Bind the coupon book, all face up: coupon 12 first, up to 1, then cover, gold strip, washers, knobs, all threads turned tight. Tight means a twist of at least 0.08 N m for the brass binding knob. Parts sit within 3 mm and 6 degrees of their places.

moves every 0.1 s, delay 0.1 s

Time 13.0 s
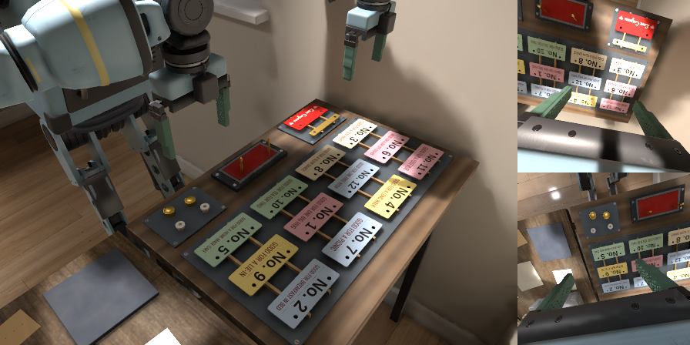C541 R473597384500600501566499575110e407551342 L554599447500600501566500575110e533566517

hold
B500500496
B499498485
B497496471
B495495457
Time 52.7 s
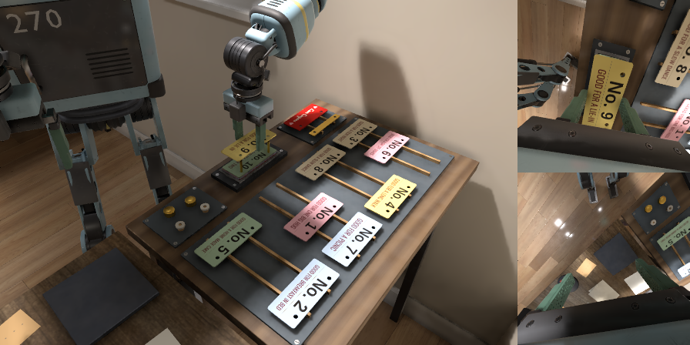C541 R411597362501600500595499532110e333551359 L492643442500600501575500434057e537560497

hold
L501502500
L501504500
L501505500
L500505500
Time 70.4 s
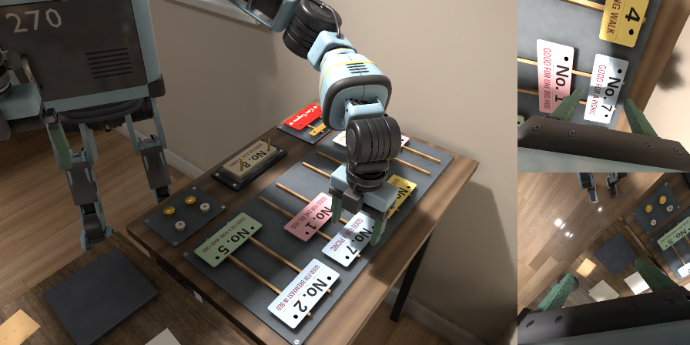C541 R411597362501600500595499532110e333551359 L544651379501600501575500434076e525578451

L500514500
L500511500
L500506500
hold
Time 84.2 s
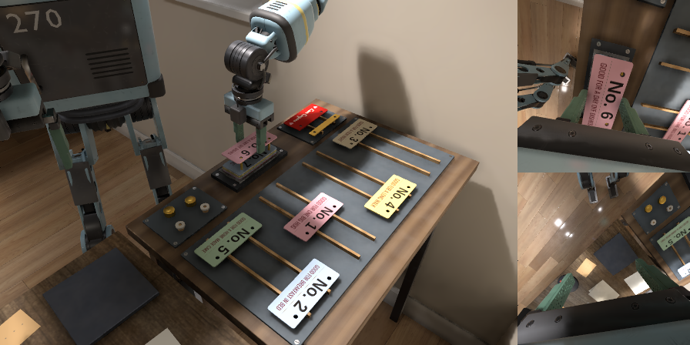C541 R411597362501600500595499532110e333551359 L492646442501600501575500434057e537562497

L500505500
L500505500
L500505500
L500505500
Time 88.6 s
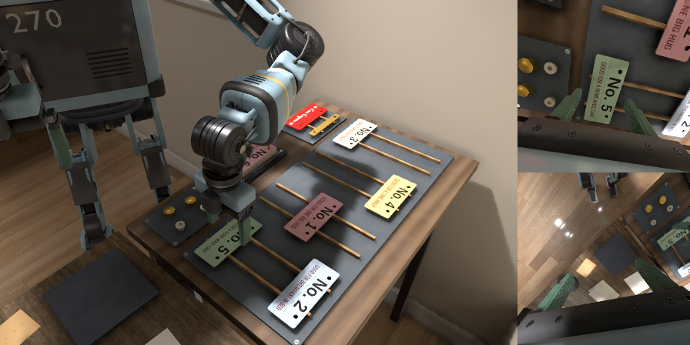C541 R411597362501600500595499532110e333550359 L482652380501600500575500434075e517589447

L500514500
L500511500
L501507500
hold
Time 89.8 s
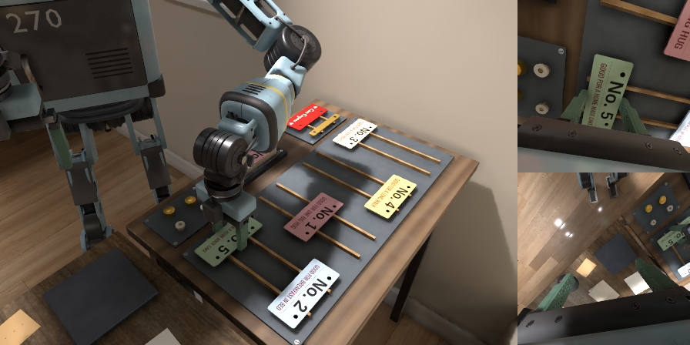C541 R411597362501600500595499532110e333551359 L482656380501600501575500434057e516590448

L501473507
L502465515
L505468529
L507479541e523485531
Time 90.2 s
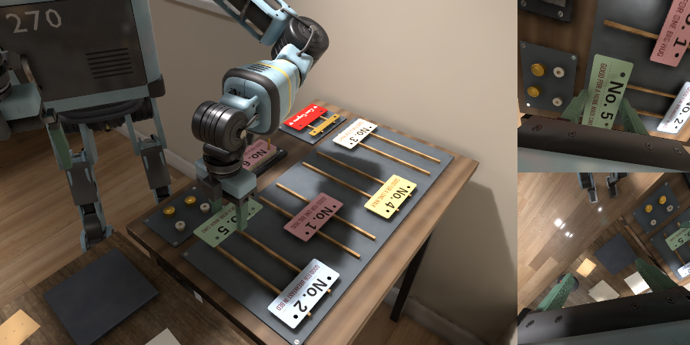C541 R411597362501600500595499532110e333550359 L483643386501600500575499434057e522585452

L508490549
L508497551
L508500551
L508500550
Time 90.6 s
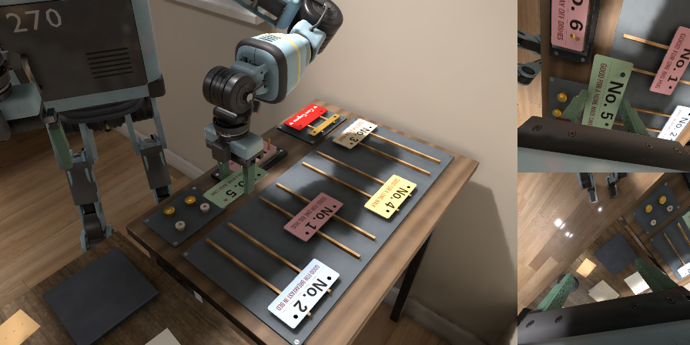C541 R411597362501600500595499532110e333550359 L487640408501600500575500434057e531579470

L508500551
L508500551
L508500549
L507500545
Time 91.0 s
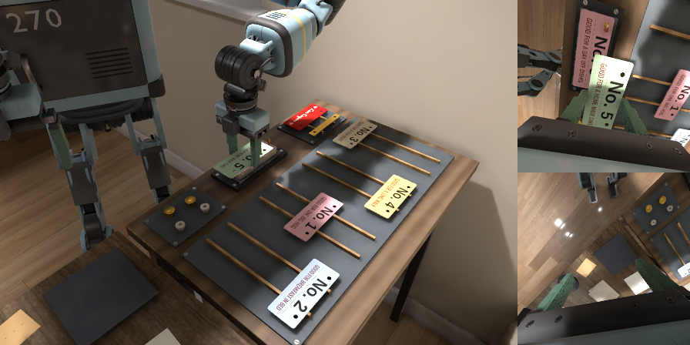C541 R411597362501600500595499532110e333550359 L490640429501600500575500434057e536568488

L506502537
L504505528
L503508516
L501508507
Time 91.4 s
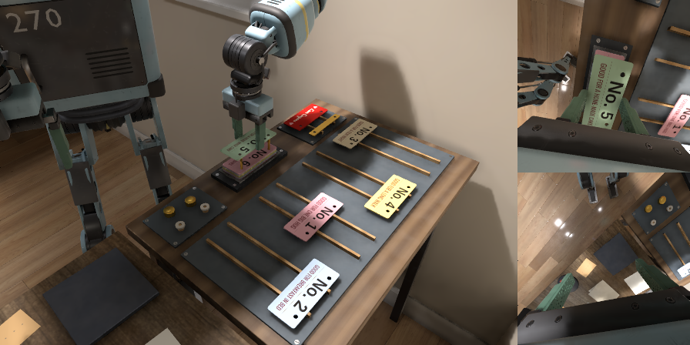C541 R411597362501600500595499532110e333550359 L492642442500600501575500434057e537560497

L501505502
L500502500
hold
hold
hold
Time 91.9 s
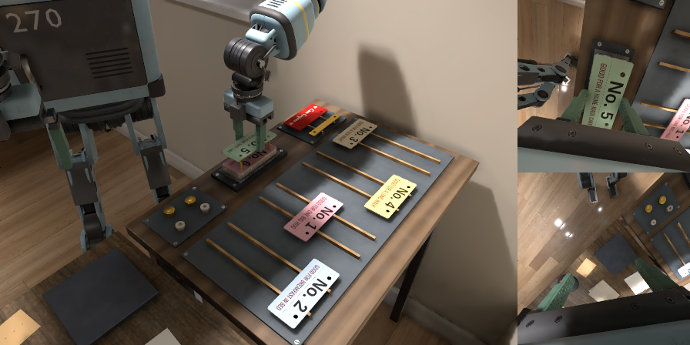C541 R411597362501600500595499532110e333550359 L492643442501600501575500434057e537560497

L500501500
L500503500
L500504500
L500505500
L500505500
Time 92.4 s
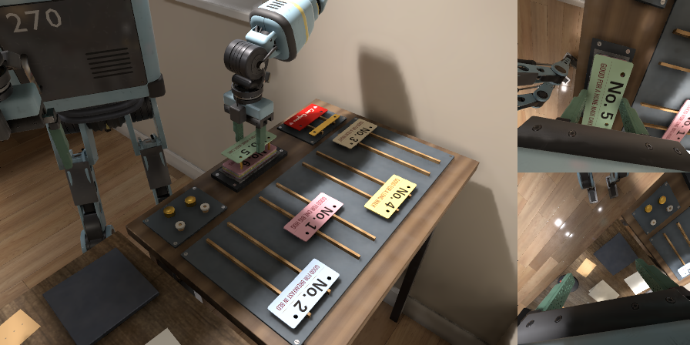C541 R411597362501600500595499532110e333550359 L492645442501600501575500434057e537561497

L500505500
L500505500
L500505501
L500505501
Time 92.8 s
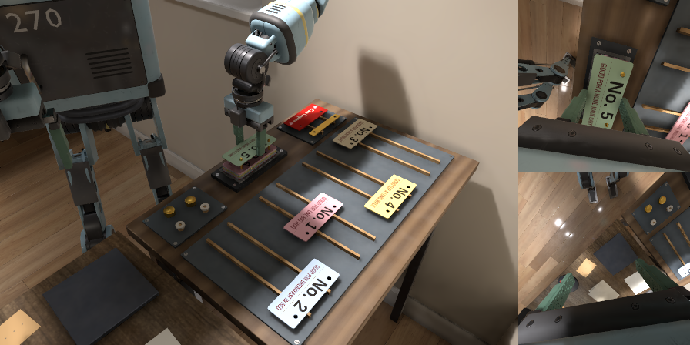C541 R411597362501600500595499532110e333550359 L492647442500600501575500434057e537562497

L500505500
L501505500
L501505500
L500505500
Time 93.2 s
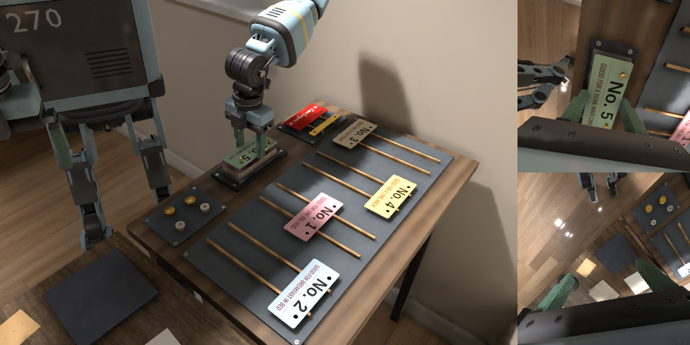C541 R411597362501600500595499532110e333550359 L492649442501600501575500434057e536563497

L499504500
L500504500
L500505499
L500504499
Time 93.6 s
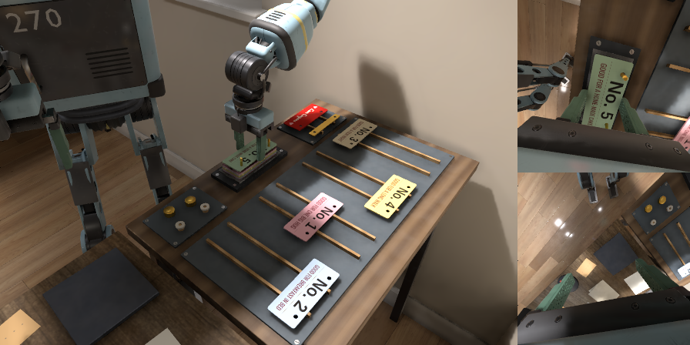C541 R411597362501600500595499532110e333550359 L492651442500600501575500434057e536565496

L500502500
hold
hold
L500500500500500500510
L500500500500500500508
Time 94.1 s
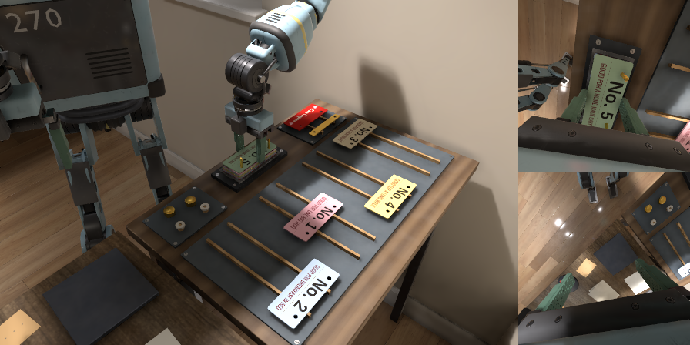C541 R411597362501600500595499532110e333550359 L492652442500600501575500434058e536565496

hold
hold
L501495500
L501487500
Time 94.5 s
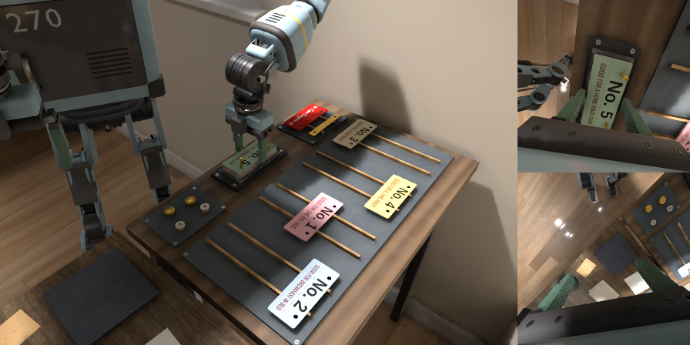C541 R411597362501600500595499532110e333550359 L492651442500600501575500434065e536564496

L510480496
L524476489
L539479484500500500511
L547489480
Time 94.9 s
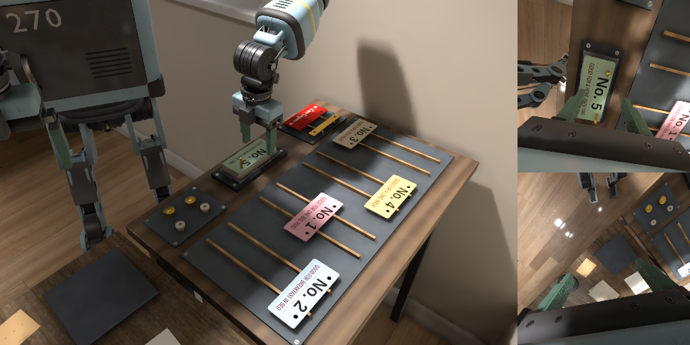C541 R411597362501600500595499532110e333550359 L501642438501600501575500434070e538556498

L552496478
L552499478
L553500478
L552500478
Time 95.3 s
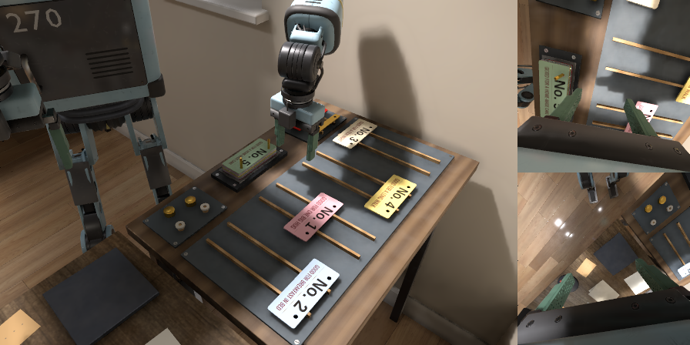C541 R411597362501600500595499532110e333550359 L524641429500600501575500434076e538555497

L552500478
L552500478
L552500478e500512480
L552500478e500513476
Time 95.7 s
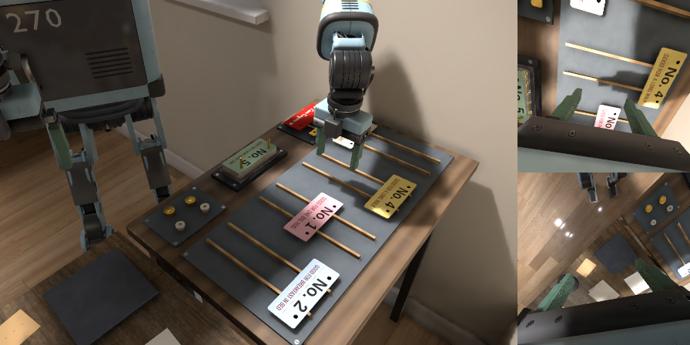C541 R411597362501600500595499532110e333550359 L546641420500600501575501434076e538560491

L551502478
L549506479
L542511482
L529520488500501499500
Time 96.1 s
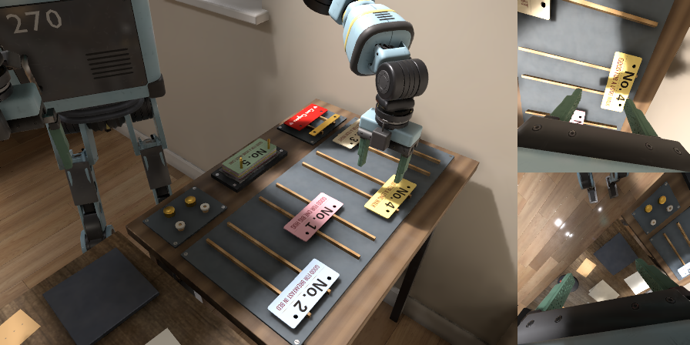C541 R411597362501600500595499532110e333551359 L567644411499600501575501434076e537567478

L517522494
L507517498
L502510500
L500505500
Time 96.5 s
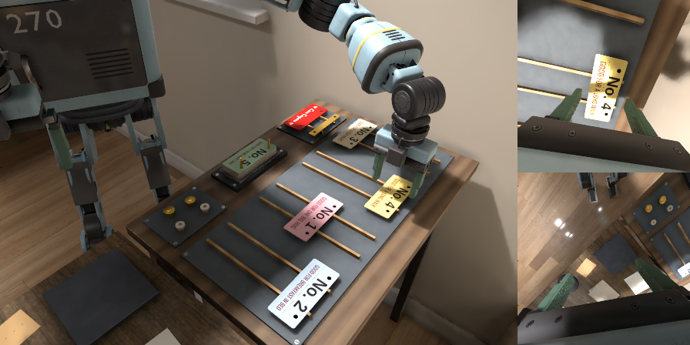C541 R411597362501600500595499532110e333551359 L571651409500600500575500433076e535571472

hold
hold
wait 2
L500504500500500500492
L500508500
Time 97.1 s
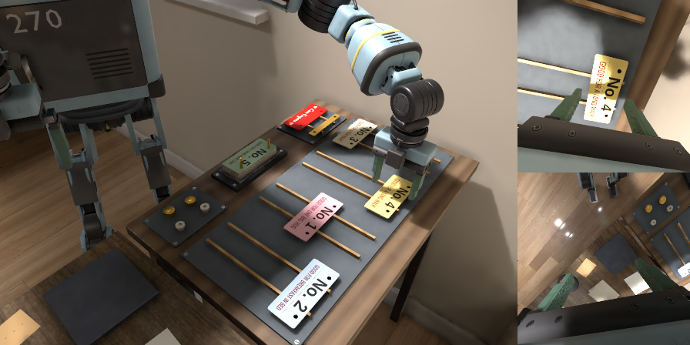C541 R411597362501600500595499532110e333551359 L571651409500600500575500433076e534572472

L499511500
L499511499
L500510500
L500507500
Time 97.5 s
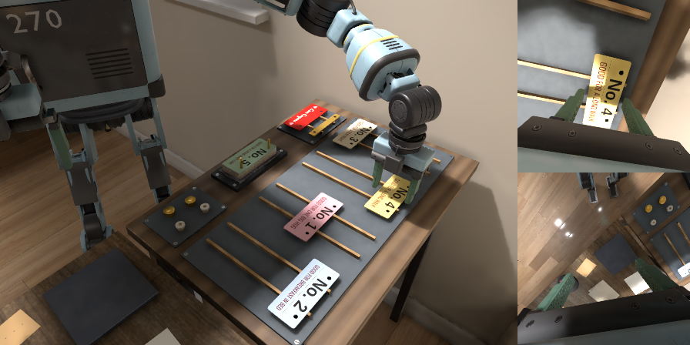C541 R411597362501600500595499532110e333551359 L571656409500600500575500433068e533574471

hold
hold
L500500500500499500483
hold
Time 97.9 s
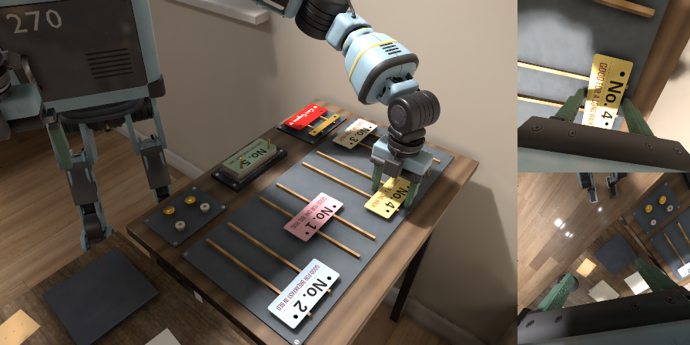C541 R411597362501600500595499532110e333551359 L571657409500600500575500433068e533575470

hold
hold
L500499500
L500493500
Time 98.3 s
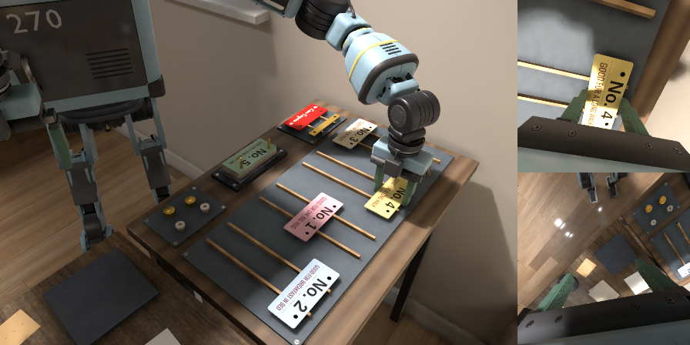C541 R411597362501600500595499532110e333551359 L571657409500600501575500434057e533575470

L499484500
L494471502
L487463506
L474467512
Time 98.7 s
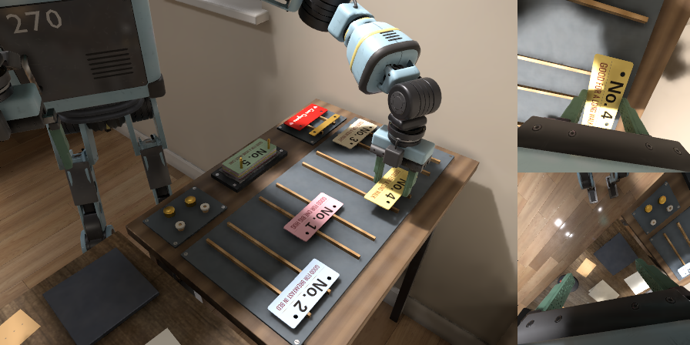C541 R411597362501600500595499532110e333551359 L568646410501600500575500434057e536569477

L462479517
L455490519
L453497520
L452500520
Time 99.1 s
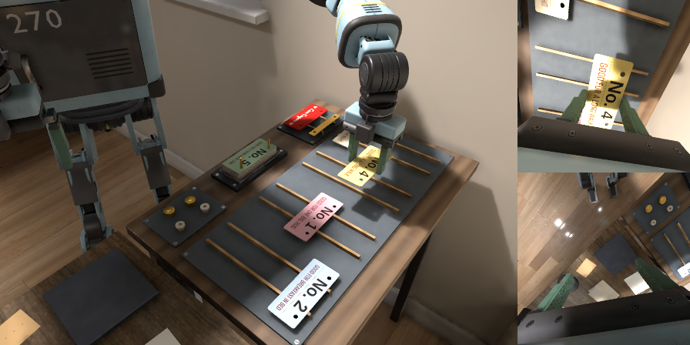C541 R411597362501600500595499532110e333551359 L550640418501600500575499434057e538561490

L452501520
L451501520
L451501521
L452500520
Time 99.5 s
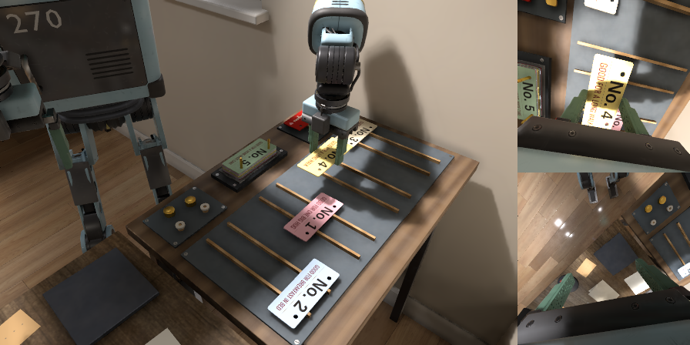C541 R411597362501600500595499532110e333551359 L529640426501600500575500434057e538555497

L453500520
L452500520
L452500520
L454500519
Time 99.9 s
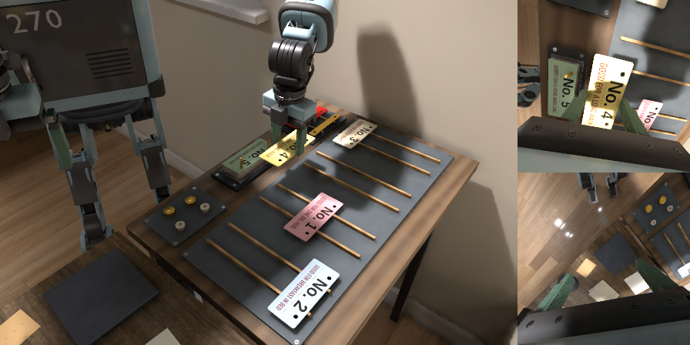C541 R411597362501600500595499532110e333551359 L509640435501600500575500434057e538554499

L457502518
L465504515
L473506511e499510494
L484507507
